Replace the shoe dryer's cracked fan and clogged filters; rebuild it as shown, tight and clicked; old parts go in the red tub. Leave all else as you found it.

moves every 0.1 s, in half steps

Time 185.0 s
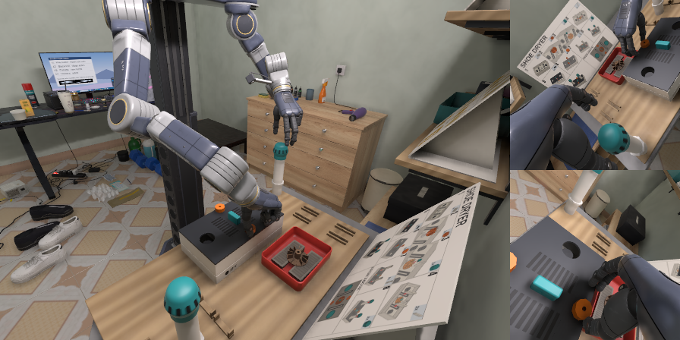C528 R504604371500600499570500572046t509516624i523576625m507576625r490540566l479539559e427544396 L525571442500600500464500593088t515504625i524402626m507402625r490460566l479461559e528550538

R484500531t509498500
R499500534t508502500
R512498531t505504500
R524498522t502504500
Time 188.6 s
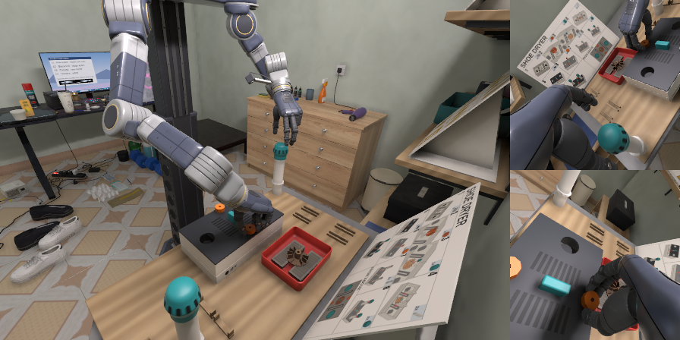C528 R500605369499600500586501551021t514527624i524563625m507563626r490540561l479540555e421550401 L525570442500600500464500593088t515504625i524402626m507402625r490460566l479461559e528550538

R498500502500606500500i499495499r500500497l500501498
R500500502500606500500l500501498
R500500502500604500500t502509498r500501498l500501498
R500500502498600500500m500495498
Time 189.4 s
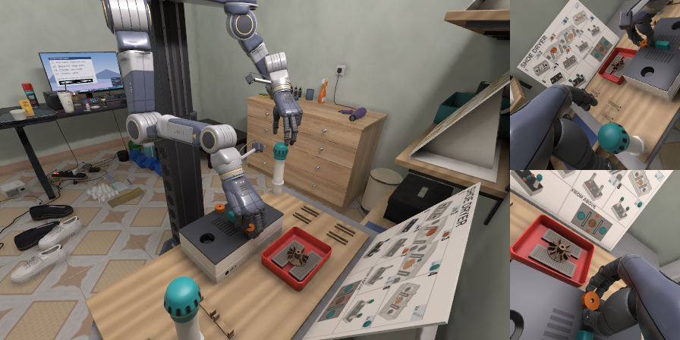C528 R500605369501600500561500421021t515527624i524562625m506563625r490541557l478542551e419564433 L525570442500600500464500593088t515504625i524402626m507402625r490460566l479461559e528550538

R500500502498574502500r500502499
R500500502498534502500
hold
hold
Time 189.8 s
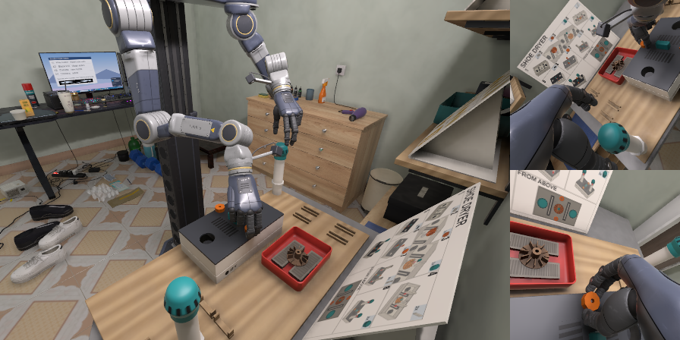C528 R500605369500600499523499403021t514527624i524562625m506563625r490543556l478542551e424563433 L525570442500600500464500593088t515504625i524402626m507402625r490460566l479461559e528550538

Rt502507499i499498499m500496499r500500501l500499501
R500500502500500500500r500499501l501499501
R500500502500504500500t503510498i499497499r500499502l501499502
R500500504500514500500t503513497i499495499m500494498r500500501l501500500
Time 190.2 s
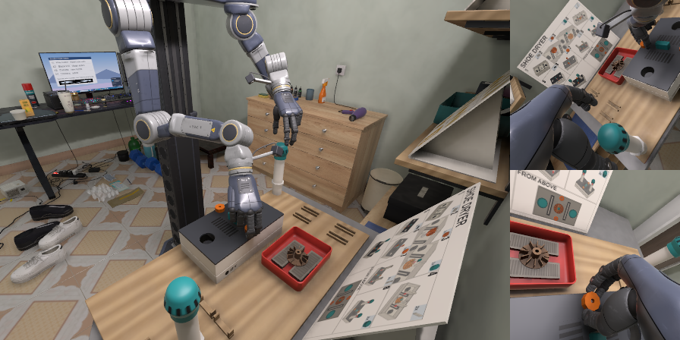C528 R500605369500600500522500402021t514527624i523562625m506563626r490542557l479541552e424563432 L525570442500600500464500593088t515504625i524402626m507402625r490460566l479461559e528550538

R500500502500528500500t503514497r500501499
R500500502502558500500t503515496i499493498m500492497l500501499
R500500502502584500500t503516495m499491496
R500500502500594500500t504518495i499492497m499490496
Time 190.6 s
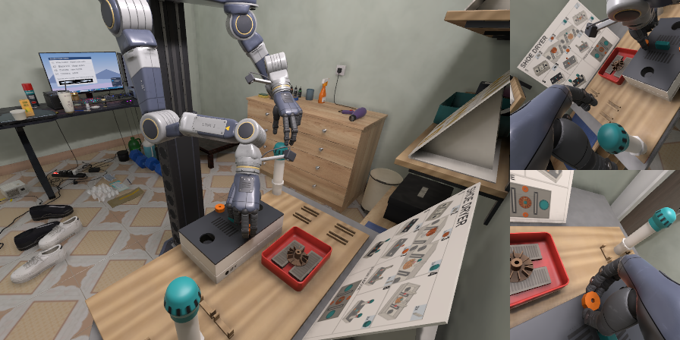C528 R500605369500600500491500400020t514528624i523562625m507563626r490543556l478542551e433560428 L524570442500600500464500593088t515504625i524402626m507402625r490460566l479461559e528550538

R500500502500596502500
R500500502500596502500
R500498502500588500500t507517495i499493498
R500498504500554500500
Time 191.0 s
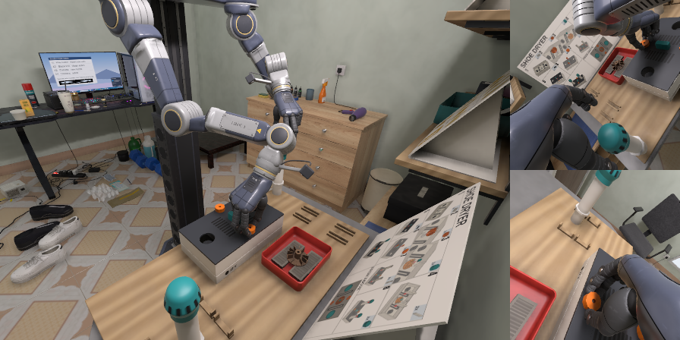C528 R500605369500600499424500435019t511529624i524561625m506563626r490543556l478542551e451551423 L525571442500600500464500593088t515504625i524402626m507402625r490460566l479461559e528550538

hold
Rt510516496i498493498m500488495
hold
Rt507511497i498495498m500492496
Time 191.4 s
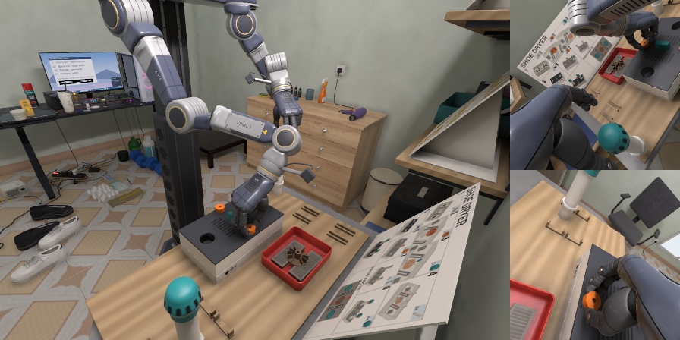C528 R500605369500600499419500442019t512529624i525561625m506564626r490543556l478542551e453549422 L525570442500600500464500593088t515504625i524402626m507402625r490460566l479461559e528550538

Rt501503499i499498499m500497499
Rt499499500i500501500m500501500
Rt500498500i500502500m499502500
R498494504t500497500i500503500m499502500
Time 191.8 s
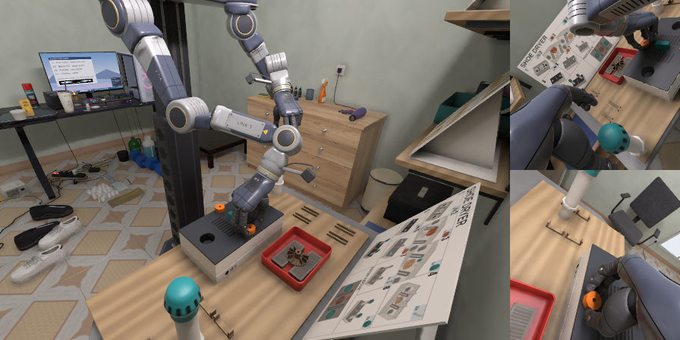C528 R500605369500600500419500442023t511527624i525564625m506567626r490543556l478542551e453549422 L525571442500600500464500593088t515504625i524402626m507402625r490460566l479461559e528550538

R498488502502494500500t500495500i500505500m500504500
R496480502500484500500t502488500i500515500m500512499r500500503l500500503
R496476502500480500500t503481501i499523500m501519499r500498506l501498505
R496476500500480500500t503482501i499520500m500518499r500499504l500499503
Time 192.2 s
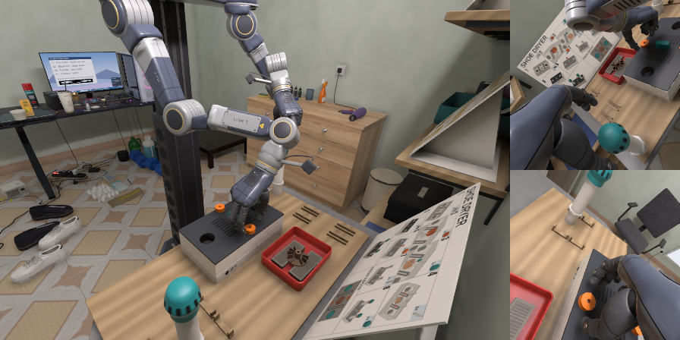C528 R500601369500600500426500433057t513512624i524584626m506583626r490542561l479541555e451551423 L525570442500600500464500593088t515504625i524402626m507402625r490460566l479461559e528550538

R498476500500480500500i499510500r500497504l500498504
R498476500500480500500t501496500m500504500r500498504
R498476502500480500500l501499503
R498476502500478500500
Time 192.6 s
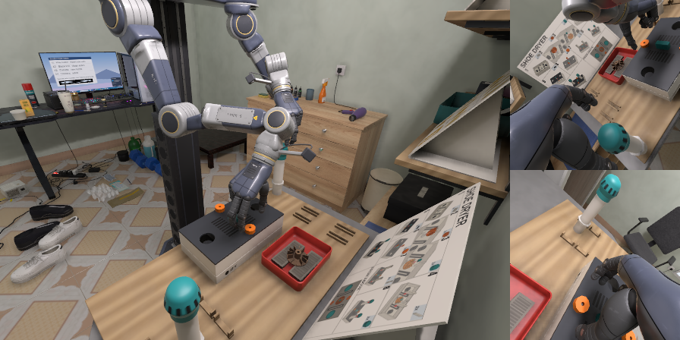C528 R500596369500600500437500422070t514505625i524590626m506590625r490540565l479539558e447553424 L525571442500600500464500593088t515504625i524402626m507402625r490460566l479461559e528550538

R498476502500478500500r500501501l500500501
R498476500500480500500l500500501
R498476500500480500500r500500501
R498480500500480500500
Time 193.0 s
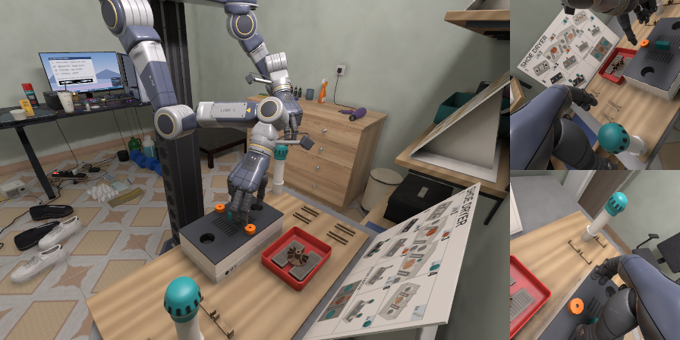C528 R500591369500600500451500413070t514505625i524590626m506590625r490540566l479539559e443555424 L525570442500600500464500593088t515504625i524402626m507402625r490460566l479461559e528550538

R498488500500482500500
R498498502500486500500
R498502502500492498500
hold
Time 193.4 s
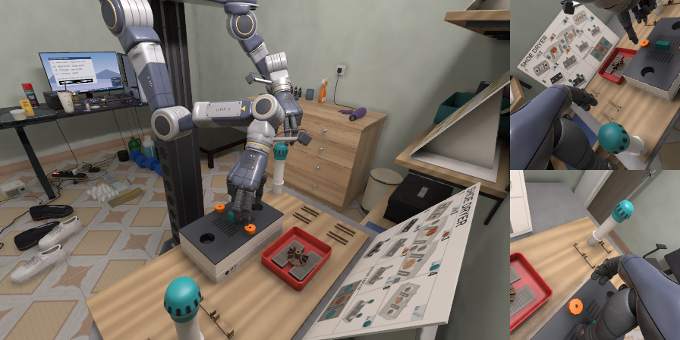C528 R500590369500600500458500409070t514505625i524590626m506590625r490540566l479539560e441557425 L525570442500600500464500593088t515504625i524402626m507402625r490460566l479461559e528550538

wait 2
Rt501499500i500501500
Rt501495500i499505500m500503500r499500504l500499502
Rt500489500i498511500m499509500r499503528l501498516
Rt500486499i498510500m498514500r496531552l499512539
Rt500489498i498510499m498513500r497562547l494546544
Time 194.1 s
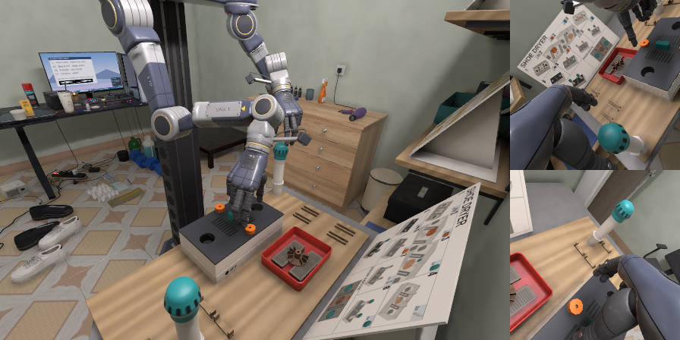C528 R500590369500600500458500409092t515493625i522601626m505599626r489545599l479538581e441557425 L525570442500600500464500593088t515504625i524402626m507402625r490460566l479461559e528550538

Rr497561523l492565523
Rr501529503l495546503
Rr501512498l499522493
Rl500507496
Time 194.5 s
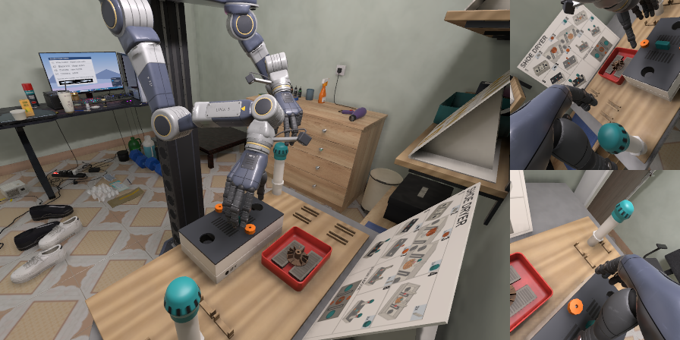C528 R500590369500600500458500409096t515488623i521604625m504606626r487602623l472600604e441557425 L525570442500600500464500593088t515504625i524402626m507402625r490460566l479461559e528550538

hold
Lt500501500i499499500r500501502
Lt500504499i498496499m499497500r500501516l501502506
Lt500506499i498494499m498494500r498488541l500498529
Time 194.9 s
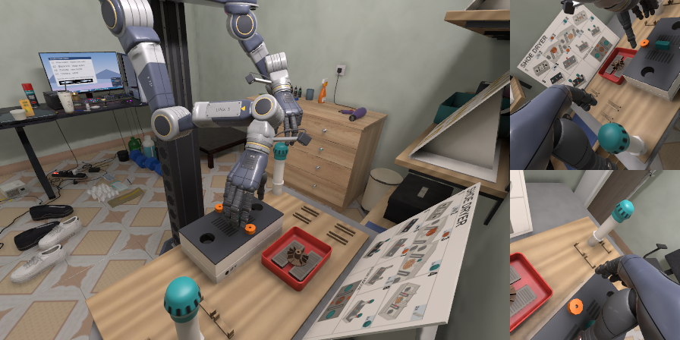C528 R500590369500600500458500409096t515488623i521604625m504606626r487606622l473601604e441557425 L525570442500600500464500593090t515506624i523400625m506401625r490461571l479462561e528550538

Lt500506499i498494499m498493500r497452552l496472547
Lt500504499r497438536l493442537
Lr500449511l494444513
Lr501479499
